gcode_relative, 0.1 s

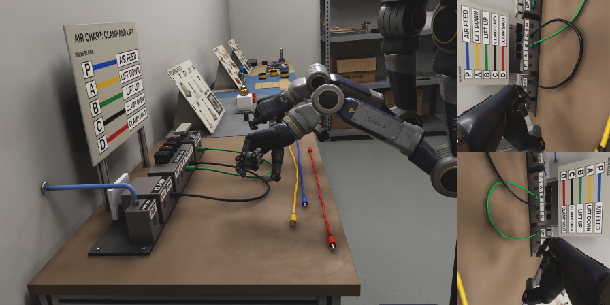R 486 -228 940, 36 -57 -74, 87 50 4, 29, tips 16 17 107, 16 78 107, 6 43 74, -10 40 66, -21 39 59. L 495 196 939, 35 58 -74, -87 49 -4, 29, tips 16 -17 107, 16 -78 108, 6 -43 74, -10 -40 66, -21 -39 59. Base. Camera 426 1006 1282, 14 -94 -32, -99 -11 -9

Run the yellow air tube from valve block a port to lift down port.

T1 G91 G1 X-10.0 Y-10.7 Z-1.2 A0.1 B0.0 C-3.9 S29.1
T2 G91 G1 X-9.6 Y2.2 Z-2.4 A0.0 B-0.1 C3.9 S28.9
